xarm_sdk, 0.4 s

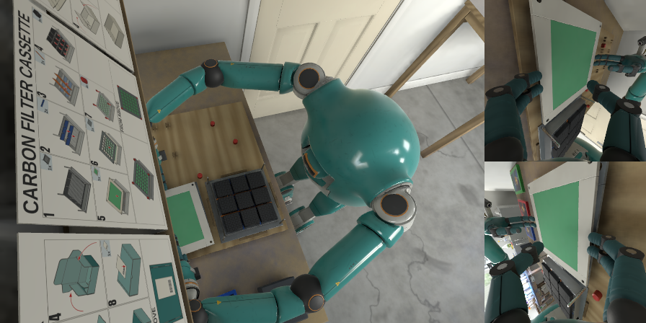R 646 -132 74, 6 76 -65, -6 -65 -76, 68, tips 0 -42 146, 12 43 146, -12 43 147. L 662 60 75, -6 -76 -64, -6 -64 77, 69, tips 0 43 145, 12 -43 146, -12 -43 146. Base. Camera 630 203 1004, -27 -32 -91, -90 42 11
right.set_servo_cartesian([646.4, -131.5, 74.4, -130.4, 0.2, -4.8])
right.set_gripper_position(457)
right.move_thumb(0.0, -42.3, 145.7)
right.move_index(11.5, 42.5, 146.4)
right.move_middle(-11.5, 42.5, 146.6)
left.set_servo_cartesian([662.3, 60.4, 74.8, 129.9, -0.1, -4.9])
left.set_gripper_position(463)
left.move_thumb(0.0, 42.8, 145.4)
left.move_index(11.5, -43.0, 146.4)
left.move_middle(-11.5, -43.0, 146.4)
base.move(0.0, 0.0, 0.0)

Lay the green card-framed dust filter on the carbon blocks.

right.set_servo_cartesian([644.8, -128.3, 103.4, -130.1, 0.2, -4.7])
right.set_gripper_position(446)
right.move_thumb(0.0, -42.5, 145.7)
right.move_index(11.5, 40.4, 146.5)
right.move_middle(-11.5, 41.0, 146.8)
left.set_servo_cartesian([661.2, 58.0, 103.2, 129.7, -0.1, -4.9])
left.set_gripper_position(448)
left.move_thumb(0.0, 42.5, 145.8)
left.move_index(11.5, -40.7, 146.3)
left.move_middle(-11.5, -41.0, 146.4)
base.move(-0.1, 0.0, 0.0)
